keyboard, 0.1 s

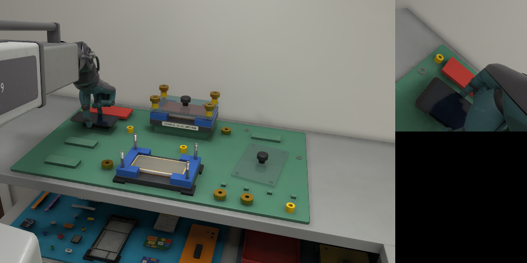R -256 491 977, 0 100 0, 21 0 98, 31, tips 15 11 123, 15 79 123, 6 33 77, -8 29 70, -17 30 61. Base. Camera 536, 3 47 88, 100 -5 0

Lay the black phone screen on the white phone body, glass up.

> x15 ring 0 1 -1
